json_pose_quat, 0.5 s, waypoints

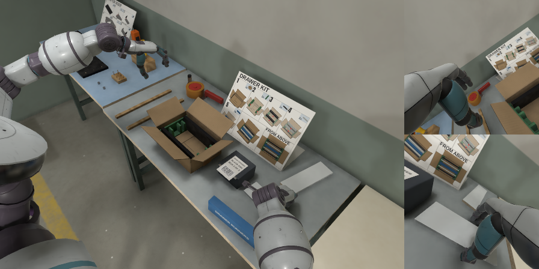R 795 -241 20, 2 1 -100, 100 -7 2, 88, tips 21 3 154, 30 112 154, 6 112 154. L 761 481 331, 25 -5 -97, -96 11 -25, 84, tips 21 -6 153, 30 -110 155, 6 -110 154. Base. Camera 204 -479 1009, 46 53 -71, 75 -66 0
{"right": {"position": [0.795, -0.241, 0.020], "rotation": [0.002, 0.732, 0.682, 0.010], "gripper": 0.088, "thumb": [0.021, 0.003, 0.154], "index": [0.030, 0.112, 0.154], "middle": [0.006, 0.112, 0.154]}, "left": {"position": [0.761, 0.481, 0.331], "rotation": [0.077, -0.660, 0.740, -0.101], "gripper": 0.084, "thumb": [0.021, -0.006, 0.153], "index": [0.030, -0.110, 0.155], "middle": [0.006, -0.110, 0.154]}, "base": [0.000, 0.000, 0.000]}

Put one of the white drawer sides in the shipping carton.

{"right": {"position": [0.794, -0.241, 0.018], "rotation": [0.004, 0.732, 0.682, 0.011], "gripper": 0.075, "thumb": [0.021, 0.010, 0.153], "index": [0.030, 0.102, 0.154], "middle": [0.006, 0.104, 0.154]}, "left": {"position": [0.764, 0.446, 0.340], "rotation": [0.064, -0.668, 0.737, -0.084], "gripper": 0.068, "thumb": [0.021, -0.015, 0.153], "index": [0.030, -0.101, 0.155], "middle": [0.006, -0.101, 0.154]}}
